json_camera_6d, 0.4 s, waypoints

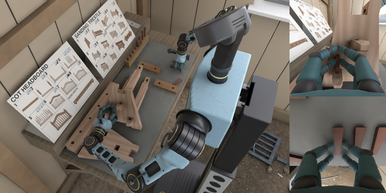R 226 -189 1615, 0 60 80, 42 -72 55, 21, tips 18 -18 131, 19 19 131, -19 19 131, -19 -19 131. L -174 62 1264, 29 -73 62, 96 23 -18, 0, tips 19 8 131, 19 -8 131, -19 -10 128, -19 10 128. Base. Camera 1201, 0 -60 -80
{"right": {"position": [0.226, -0.189, 1.615], "rotation": [-0.908, -0.332, 0.254, 0.418, -0.725, 0.548], "gripper": 0.021, "thumb": [0.018, -0.018, 0.131], "index": [0.019, 0.019, 0.131], "middle": [-0.019, 0.019, 0.131], "ring": [-0.019, -0.019, 0.131]}, "left": {"position": [-0.174, 0.062, 1.264], "rotation": [0.013, -0.649, -0.760, 0.957, 0.228, -0.178], "gripper": 0.000, "thumb": [0.019, 0.008, 0.131], "index": [0.019, -0.008, 0.131], "middle": [-0.019, -0.010, 0.128], "ring": [-0.019, 0.010, 0.128]}, "base": [0.000, 0.000, 0.000]}

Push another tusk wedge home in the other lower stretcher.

{"right": {"position": [0.226, -0.188, 1.616], "rotation": [-0.908, -0.332, 0.254, 0.418, -0.725, 0.547], "gripper": 0.000, "thumb": [0.018, -0.010, 0.131], "index": [0.019, 0.012, 0.131], "middle": [-0.019, 0.013, 0.131], "ring": [-0.019, -0.012, 0.131]}, "left": {"position": [-0.175, 0.075, 1.279], "rotation": [0.015, -0.652, -0.758, 0.956, 0.231, -0.180], "gripper": 0.000, "thumb": [0.019, 0.008, 0.131], "index": [0.019, -0.008, 0.131], "middle": [-0.019, 0.005, 0.120], "ring": [-0.019, -0.005, 0.120]}, "base": [0.000, 0.000, 0.000]}
